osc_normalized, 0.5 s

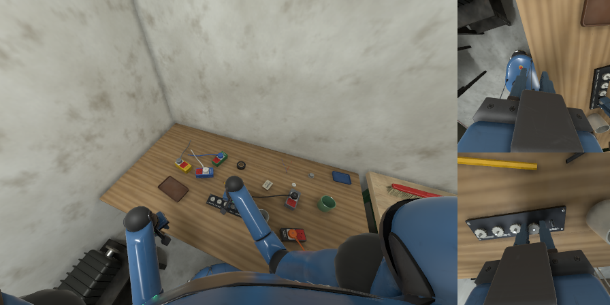R 419 -81 40, 0 0 -100, -47 -88 0, 25. L 332 248 112, 12 1 -99, 56 -83 6, 30. Base. Camera 107 -11 831, 65 -10 -75, -15 -99 0

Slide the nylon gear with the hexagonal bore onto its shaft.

[0.001, 0.003, -0.012, 0.002, 0.001, -0.055, 1.00, 0.000, 0.000, 0.000, 0.000, 0.000, 0.000, 0.37, 0.000, 0.000, 0.000]
